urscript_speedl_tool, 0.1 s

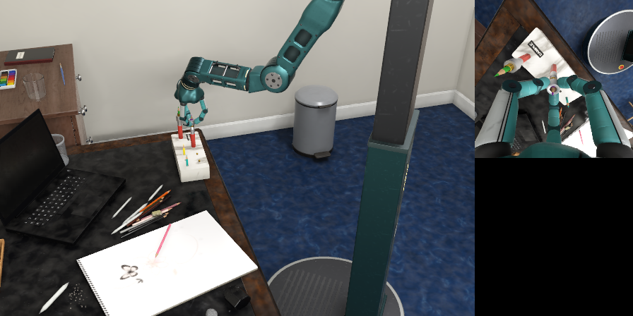R -169 989 1715, 1 100 6, 54 5 -84, 15, tips 0 -17 150, 13 8 150, -14 8 150. Base. Camera 1145, -1 56 83, 100 1 0

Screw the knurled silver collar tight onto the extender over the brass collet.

speedl(in_tool([0.012, -0.006, 0.007, 0.00, 0.00, 0.00]), a=5)
rq_move(254)
set_thumb([0.000, 0.000, 0.000])
set_index([0.000, 0.000, 0.000])
set_middle([0.000, 0.000, 0.000])
set_base([0.000, 0.000, 0.00])
